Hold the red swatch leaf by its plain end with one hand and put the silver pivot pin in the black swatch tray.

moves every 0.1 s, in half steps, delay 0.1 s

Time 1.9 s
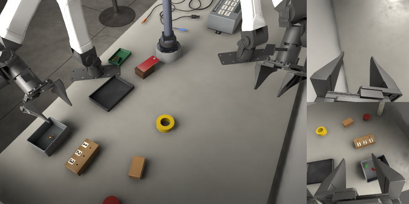C552 R426636343557567452435501424075 L581637365477573436450548572075

hold
R502500501498498500500 L496500501500504498500
R507498504494494501500 L493498504497508497496
R518496512488488503500 L484496508494516493500
R527492518481480505497 L472494513489528490496
R539488523471472507500 L459494519484542486500
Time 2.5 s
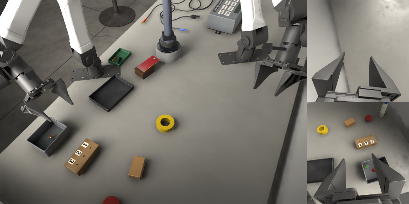C552 R429635345559565452441494420072 L578637366474572436460552575067

R548484525463462509500 L450494523481552482496
R554482527459456510500 L445494526478558479500
R554480527457454511497 L442494531476562479496
R554482527457454511500 L442492531474564480500
R554482526457452511500 L441488529474564480495
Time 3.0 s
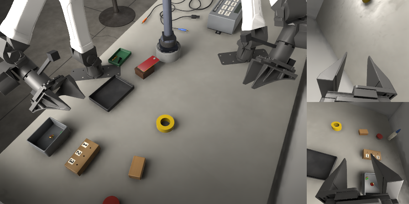C552 R441631351570555454474460412069 L565636372455567441507569572059

R555482521457450509500 L443488529474564480500
R552482518457450509497 L446490532474566480496
R547486515459452508500 L449492534475566482500
R545488515459452508500 L449492534475566484496
R543492516458450506500 L449490536475566484500
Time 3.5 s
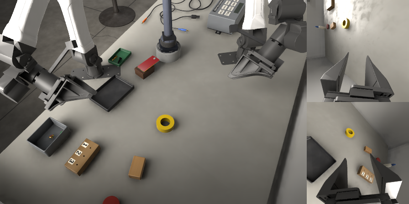C552 R452628356582548467509433427066 L553634379439564454548577543046

R541496516458450506497 L452490537477566483496
R538500519458452505500 L452492537478568485500
R536500522458452505500 L454496538478568485495
R535502524458452505500 L455496540478568485500
R533504525458452505496 L456498540478568485496
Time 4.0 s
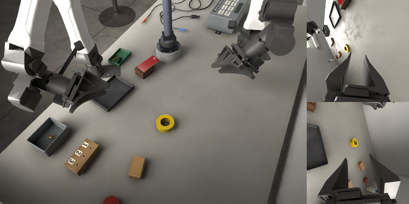C552 R462628361589544489539413470063 L540632388428567481569571488037

R532508527457452503500 L458498539478568485500
R530510529457452503500 L462500538478566487496
R529512532457450501500 L463502540476568487500
R525514533457452501500 L463506540476566486495
R521514534457452501500 L463508540476566486500
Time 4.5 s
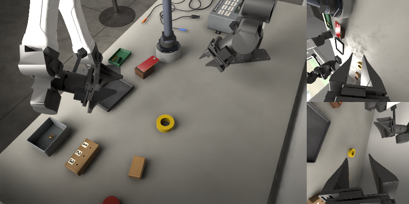C552 R469630368589544508543411516059 L531632396431572505557559442024

R520514536454452499496 L462508538476568486496
R516514539456452499500 L464510536476566487500
R513514542456452497497 L464510536476566487500
R511516545456452497500 L465512534476566487500
R510518547455452495500 L465512534474566488500
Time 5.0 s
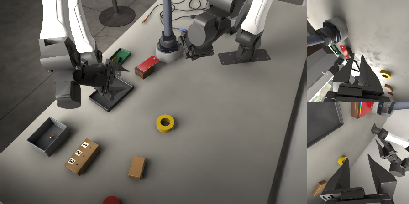C552 R474634378583550527522428566054 L520635406449582525513537408020

R510518547455454495500 L465514532474566488500
R508520548455454493500 L462514530475566490497
R506522548455452493500 L459516527473566490500
R506522548456452490500 L459518527473566490500
R506520550456454490500 L457520525473566492500
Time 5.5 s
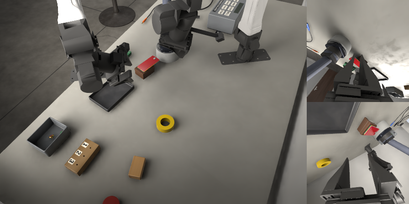C552 R476639389573557538486458590054 L510638413472592528462517409017

R507520552458456488500 L456520522476562494500
R508520548462460489500 L457518517476556496500
R509520543468466488500 L458516515478550495500
R507516535474472488500 L462516514483540496500
R505512530479476489500 L468514510485534498500
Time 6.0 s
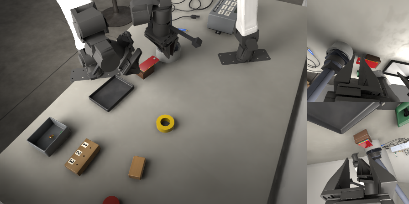C552 R478643401567561543454488588054 L500643417487597520426504433017

R505508521483482492500 L473512507489528499500
R505506519486486493500 L478510503491522498500
R503506514489490497500 L484508502494514500500
R502506510493494498500 L492506500496508499500
L496504499
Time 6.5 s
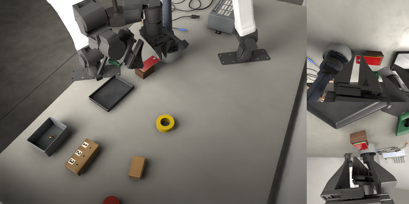C552 R479644405566561544445499583054 L495645418490598516416500445017

hold
L498502500498502500500
R500504500 L498500500
hold
hold
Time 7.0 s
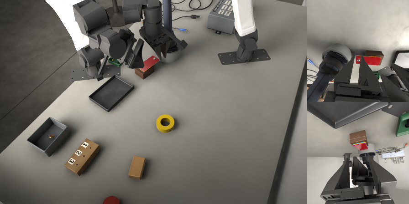C552 R479644406566561545444500583054 L495645418490598515416500446017

hold
R503506503 L498502500
R506510509500500502500 L495502503
R510516514503498503500 L491502506500502502500
R512520515505500503500 L487504507
R514524513507500502500 L486504510499502504500
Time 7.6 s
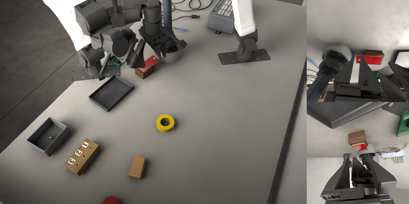C552 R481645407565561546444498583054 L494645419490598515415500447017

R511526510 L485504514
R506526507504500501500 L486506516501502504500
R501524504504500501500 L487508514501502504500
R500522502 L485508512501502506500
R500520502 L487512514501502506500
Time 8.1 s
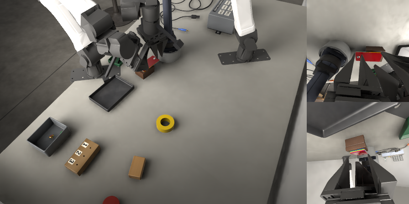C552 R483651410564560548444494582054 L491645422486598516415496448017

R500514500 L488514511501500506500
R500508502502500500494 L492516510501500504500
L494512508
R502504500500500500496 L498510507
R500504500 L500508506
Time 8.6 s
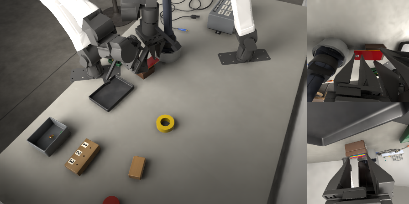C552 R483653410564559549444494582044 L488648424483597516415493449017

R500506500 L501508506
R498506500
hold
R497506503500498502497
hold
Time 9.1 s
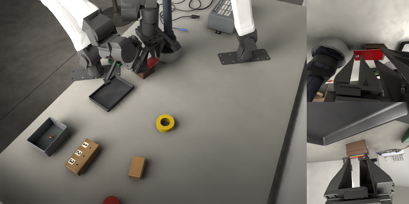C552 R483653409565559548444494583041 L489648424483597516414493449017

R496506501500500502500
R496506501
R495506503500500502493
R494506501500500502500
hold
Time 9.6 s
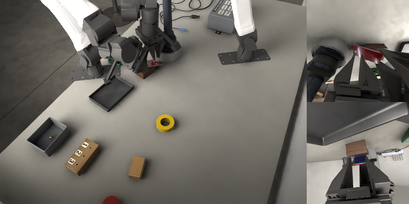C552 R483653409565559548444494583038 L489648424483597516414493449017

hold
R495506503501500504495
hold
hold
R494504500
R492502500
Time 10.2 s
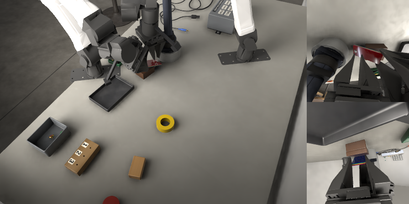C552 R483653409565559549444494582038 L489648424483597516414493449017

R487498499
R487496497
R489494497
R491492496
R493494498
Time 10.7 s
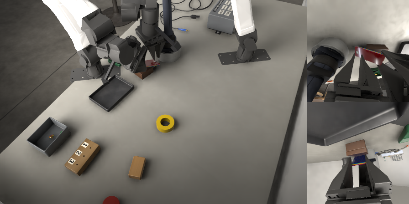C552 R482653409564559549444493582038 L489648424483597516414493449017

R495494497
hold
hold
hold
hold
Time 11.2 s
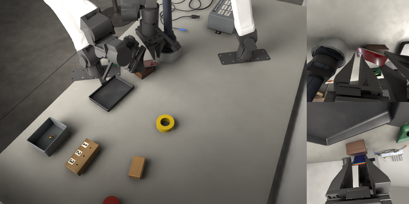C552 R480652408564560549444493582039 L489648424483597516414493449017

R500496500
R498494499
R496492499
R496492499
R496492499
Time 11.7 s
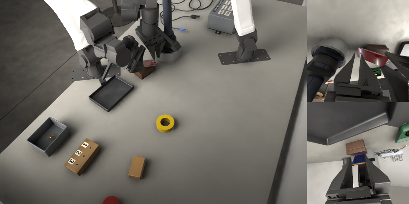C552 R479652408564560549444493582038 L489648424483597516414493449017

hold
R498494500
R500494500500500498510
R502494500501500498504
hold
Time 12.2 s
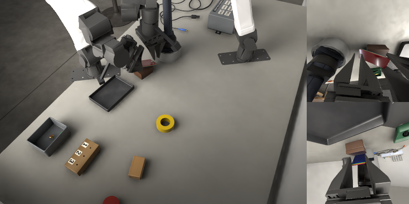C552 R479651408564560548444493582048 L489648424483597516414493449017

R502496500500500498506
hold
R500498500
hold
hold
hold
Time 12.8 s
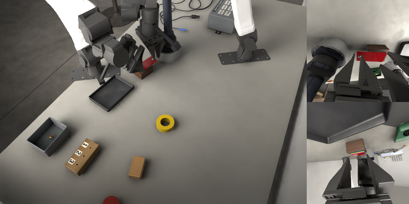C552 R479651408564560548444494582048 L489648424483597516414493449017

hold
R500500502 L497504505502500501500
R501502504 L495504505
R503506505 L493504506502498501500
R503510505500500500497 L490502502502498501500
R501512504 L489500505503498503500
R500512502 L487500505
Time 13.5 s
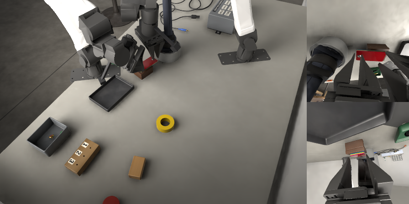C552 R479652409564559549444494582045 L487648424481597517415493447017

R500510500
L492500502502498501500
hold
L495502505
R500504500
hold
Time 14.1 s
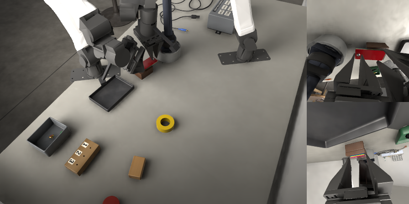C552 R480653409564559549444494582045 L486648425480596517416492447017

hold
hold
R498508500
R500510498499500502496
hold
hold
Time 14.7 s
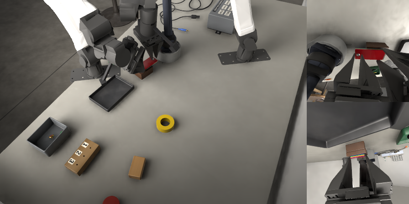C552 R480653409565559548444495582041 L486648425480596517416492447017

hold
hold
hold
R496508501501500504493
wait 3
R496508501499502502495
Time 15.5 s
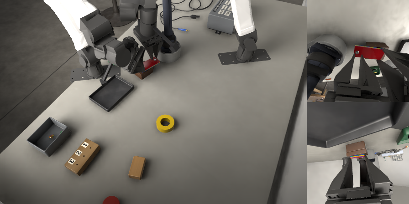C552 R480653409565559548444495582038 L486648425480596517416492447017

hold
hold
R494508500
hold
R494508501501498504500
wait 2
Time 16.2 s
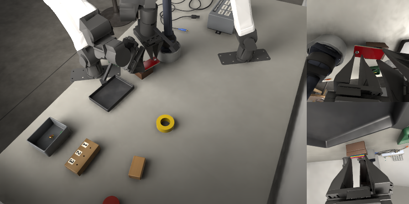C552 R480654409565558548444494583038 L486648425480596517416492447017

hold
L500504502502500501500
L502506501504500501500
L505510503504500501500
L502508501505500503500
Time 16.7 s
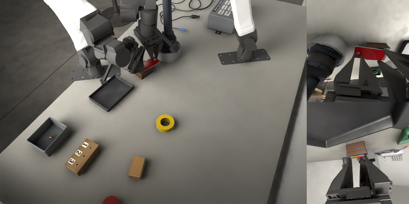C552 R480653409565558548444495583038 L487650425480596519416493447017

L502508500
L502512500
L502514500
L502514500502500500497
hold
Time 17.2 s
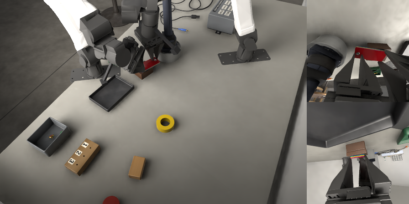C552 R480653409565558548444495583038 L487650425478595520416492446014

L504514501502500500496
hold
hold
hold
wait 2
L502514500500502498503
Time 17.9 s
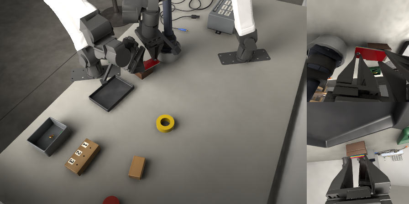C552 R480653409565558548444495582038 L487650425478595521416492446010

hold
L499514496502500500495
hold
L502516500500500498500
L501514498500500498497
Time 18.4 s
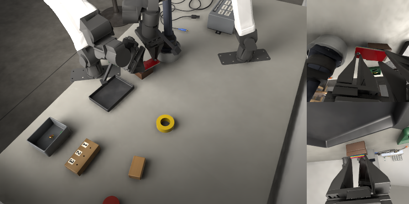C552 R480653409565558548444495582038 L487650425478595521416492446009

L501514496500500498500
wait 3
L500508500
L500504500
L501498498
L501494498
L501488498
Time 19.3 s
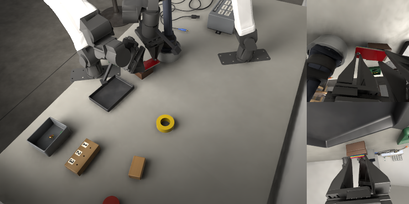C552 R480653409565558548444495582038 L487649425478595521416492446009

L501486498
L502482500
L502482500
L501480498
L501480498
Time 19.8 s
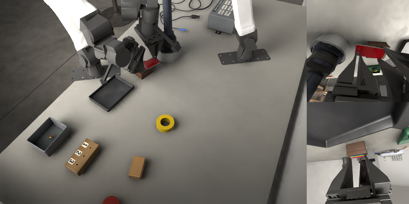C552 R480653409565558548444495582038 L487647425479595521416493446009

L502478500
L502476500
L503476497
L503478497
L502484500
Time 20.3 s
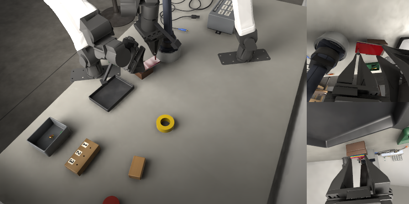C552 R480653409565558548444495582038 L487643425479595521416493446009

L502488500
hold
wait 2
L501488496500498502500
L505482488503496503500
L511470477507490504500
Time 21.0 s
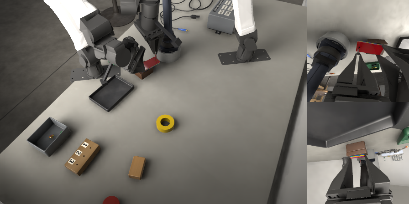C552 R480653409565558548444495582038 L488642424479595521416494446009

L515456463514484507500
L522444441518478508500
L525436421523472509500
L521436406525468510500
L514442400528466512500
